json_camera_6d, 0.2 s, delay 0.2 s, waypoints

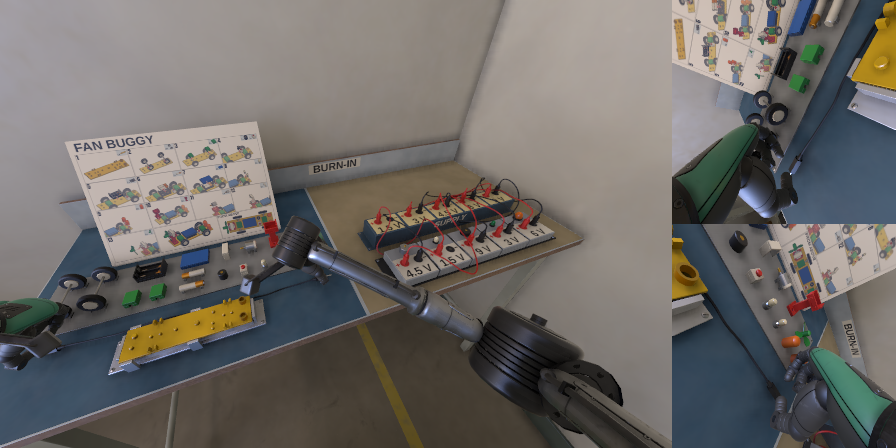R -37 114 563, 42 65 64, -45 -47 76, 12, tips 17 28 107, 18 66 108, 6 43 74, -10 40 66, -22 39 59. L -535 221 436, -39 80 46, 13 55 -83, 12, tips 17 -28 106, 17 -66 108, 6 -44 74, -10 -40 67, -21 -39 59. Base. Head 0 31. Camera 472, 0 -76 -65
{"right": {"position": [-0.037, 0.114, 0.563], "rotation": [-0.790, 0.605, -0.098, -0.451, -0.465, 0.762], "gripper": 0.012, "thumb": [0.017, 0.028, 0.107], "index": [0.018, 0.066, 0.108], "middle": [0.006, 0.043, 0.074], "ring": [-0.010, 0.040, 0.066], "little": [-0.022, 0.039, 0.059]}, "left": {"position": [-0.535, 0.221, 0.436], "rotation": [0.912, 0.264, 0.314, 0.127, 0.546, -0.828], "gripper": 0.012, "thumb": [0.017, -0.028, 0.106], "index": [0.017, -0.066, 0.108], "middle": [0.006, -0.044, 0.074], "ring": [-0.010, -0.040, 0.067], "little": [-0.021, -0.039, 0.059]}, "base": [0.000, 0.000, 0.000], "head": [0.001, 0.540]}

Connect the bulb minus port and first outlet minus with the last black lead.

{"right": {"position": [-0.035, 0.124, 0.571], "rotation": [-0.790, 0.605, -0.097, -0.450, -0.466, 0.762], "gripper": 0.012, "thumb": [0.019, 0.027, 0.107], "index": [0.017, 0.066, 0.108], "middle": [0.006, 0.044, 0.074], "ring": [-0.010, 0.040, 0.066], "little": [-0.021, 0.039, 0.059]}, "left": {"position": [-0.535, 0.229, 0.443], "rotation": [0.908, 0.239, 0.345, 0.136, 0.609, -0.781], "gripper": 0.012, "thumb": [0.017, -0.028, 0.106], "index": [0.017, -0.067, 0.108], "middle": [0.006, -0.044, 0.075], "ring": [-0.010, -0.040, 0.067], "little": [-0.022, -0.039, 0.059]}, "base": [0.000, 0.000, 0.000], "head": [0.001, 0.540]}
